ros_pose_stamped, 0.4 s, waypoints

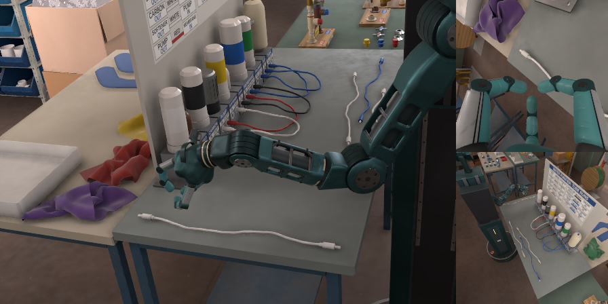R 266 -569 101, -1 -57 -82, 1 82 -57, 22, tips 0 -19 136, 17 10 136, -17 10 136. Base. Camera 1225 35 850, -78 -37 -50, -36 92 -12
pose: {position: {x: 0.2664, y: -0.5686, z: 0.1009}, orientation: {x: -0.007, y: -0.954, z: 0.301, w: 0.003}}
gripper: {position: 0.0220}
thumb: {thumb_x: 0.0000, thumb_y: -0.0188, thumb_z: 0.1365}
index: {index_x: 0.0169, index_y: 0.0098, index_z: 0.1361}
middle: {middle_x: -0.0169, middle_y: 0.0097, middle_z: 0.1360}
base: {forward: 0.0000, left: 0.0000, turn_left: 0.000}

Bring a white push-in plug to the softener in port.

pose: {position: {x: 0.2653, y: -0.5687, z: 0.0614}, orientation: {x: -0.007, y: -0.954, z: 0.301, w: 0.003}}
gripper: {position: 0.0222}
thumb: {thumb_x: 0.0000, thumb_y: -0.0185, thumb_z: 0.1366}
index: {index_x: 0.0168, index_y: 0.0102, index_z: 0.1360}
middle: {middle_x: -0.0175, middle_y: 0.0100, middle_z: 0.1360}
base: {forward: 0.0002, left: 0.0000, turn_left: 0.000}
